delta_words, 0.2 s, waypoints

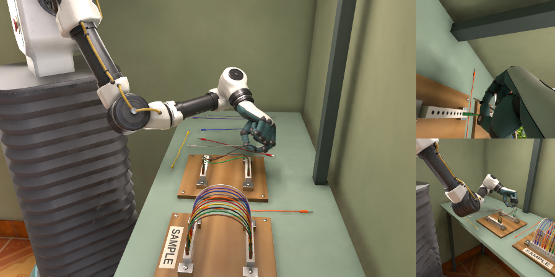R 124 435 805, -21 76 -61, 88 -13 -46, 0, tips 18 36 106, 19 50 108, 7 45 63, -10 43 56, -22 42 51. Base. Camera 513, 0 44 90, 100 1 0

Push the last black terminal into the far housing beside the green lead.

R left 5 up 2 near 3 tipnear 8 ccw 5 tipleft 3 open 1t504524483i506478479r500500500l501499501 B500500500
